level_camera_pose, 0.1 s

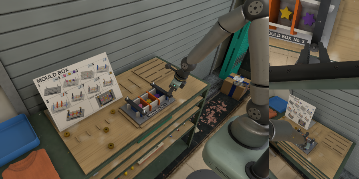R 208 697 807, -26 95 15, 50 0 86, 20. Camera 807, 0 64 77, 100 0 0
R552674452474595515550500586020

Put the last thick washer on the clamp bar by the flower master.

R552677452474595515550500586000
